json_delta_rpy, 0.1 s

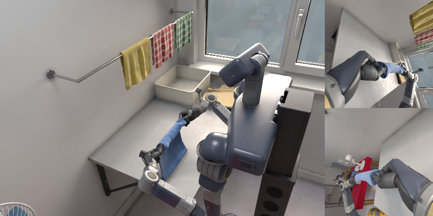R 390 -159 954, -19 98 -5, 92 16 -35, 0, tips 36 50 118, 17 51 124, 7 45 63, -10 43 56, -22 42 51. L 392 54 954, -21 -98 -5, -92 18 36, 0, tips 33 -48 120, 16 -53 125, 7 -45 63, -10 -43 56, -22 -42 51. Base. Camera -113 825 1808, 44 -70 -56, -87 -49 -7

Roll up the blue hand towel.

{"right": {"position": {"x": 11.1, "y": -0.4, "z": -7.7}, "rotation": {"roll": -1.3, "pitch": 0.0, "yaw": -0.4}}, "left": {"position": {"x": 10.7, "y": 0.7, "z": -7.5}, "rotation": {"roll": 1.6, "pitch": 0.0, "yaw": 0.2}}}
